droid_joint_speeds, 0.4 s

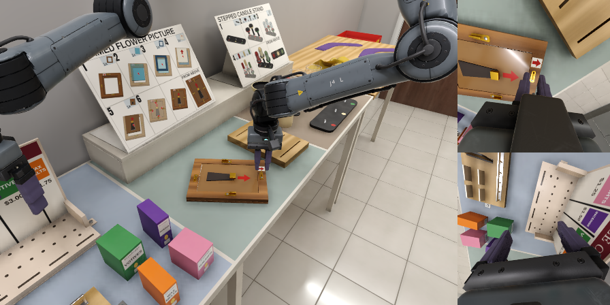R joints 35 -8 1 52 49 -84 120, 599 -227 210, 2 3 -100, 25 -97 -3, 94. L joints 25 29 -103 98 -38 -60 -20, 109 86 55, 0 0 -100, -40 92 0, 19. Torso joints 687. Base. Camera 755 289 589, -73 -36 -59, -44 90 0

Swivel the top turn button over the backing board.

[0.00, 0.00, 0.00, 0.00, 0.00, 0.00, 0.00, 0.00, 0.00, -0.02, -0.02, -0.04, 0.03, 0.01, -0.01, 0.80, 0.000, 0.000, 0.000, 0.000]
